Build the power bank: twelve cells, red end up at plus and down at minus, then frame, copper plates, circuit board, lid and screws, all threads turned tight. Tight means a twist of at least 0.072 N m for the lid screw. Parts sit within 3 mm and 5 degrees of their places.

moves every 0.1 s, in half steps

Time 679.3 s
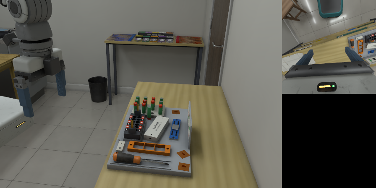C526 R442576386501600500536500593110e366486429

hold
B503500502
B510500507
B519500516
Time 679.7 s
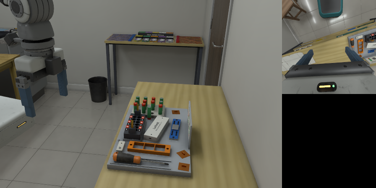C526 R444576386501600500536500593110e368486429

B528501526
R504502501 B537501535
B543502541
B546502545
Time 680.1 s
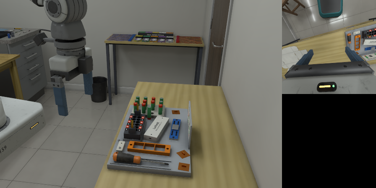C526 R464576389501600500530500596110e382486426

B547503548
B546504547
B542504544
B535504535
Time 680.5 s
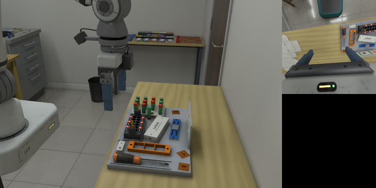C526 R487576397500600500518500598110e402486424

B527506525
B517507511
R498500499
hold
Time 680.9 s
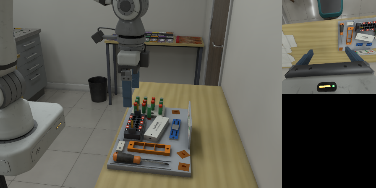C526 R494576400500600500514500599110e410486424

hold
hold
hold
hold
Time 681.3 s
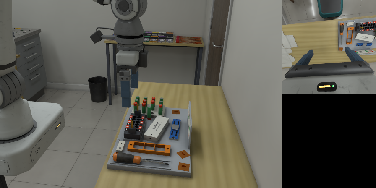C526 R494576400500600500515500599110e410486424

hold
R500498500
hold
hold
hold
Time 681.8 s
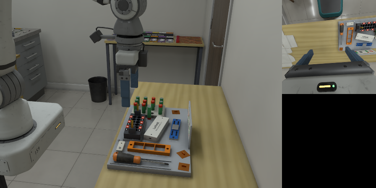C526 R494576400501600500515500599110e410486424

R502502513500506500460 B500500500
R506506527500512500460
R511510552500522500460
R517514573500530500460
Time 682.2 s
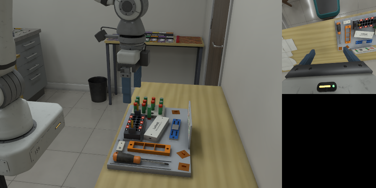C526 R495577408500600500526500597092e410486426

R519516584500534500467
R520516586500536500500
R518516588500538500500
R518516588501538498500
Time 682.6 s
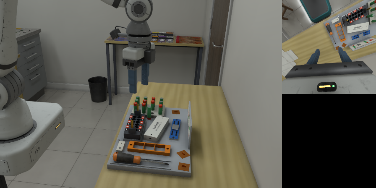C526 R499581426500600500551500586064e414487429

R518518588501538498500
R520518588502538501500
R520518588502538501500
R520518586500538500500
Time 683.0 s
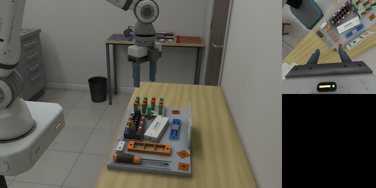C526 R504585444500600500572500569064e419488434

R519516586501538498500
R518516588501538498500
R518516588503538499500
R518518588502538501500
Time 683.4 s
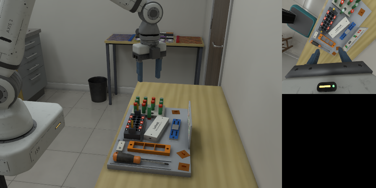C526 R508588463500600500589500546064e425491440

R520518586500538500500
R520518588500538500500
R518518588501536498500
R519516586501536498500
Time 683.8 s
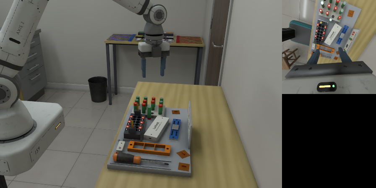C526 R512592481500600499598500521064e433496448

R519516586502538501500
R519522586502538501500
R519538584501536498500
R515554576501532498500
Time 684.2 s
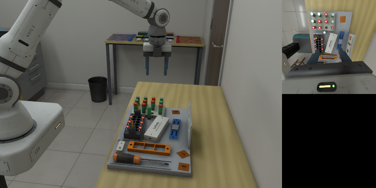C526 R517598499500600500600500494064e440503458

R510566554500524500500
R505566529502514501500
R503552511
R499532504
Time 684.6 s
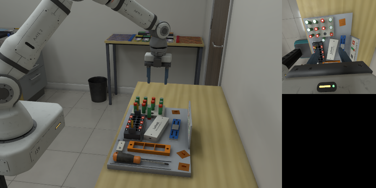C526 R518611505500600500599500485064e446509464

R500514500
R500504500
hold
hold
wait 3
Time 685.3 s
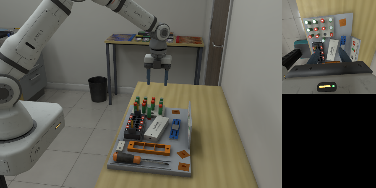C526 R518612505500600500599500485064e447510464

R493516502500500500464
R484534505
R470562509
R463584511
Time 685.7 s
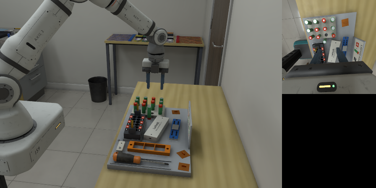C526 R515619506500600500599500485045e447511466

R468590509
R479582508
R491558503
R496536501
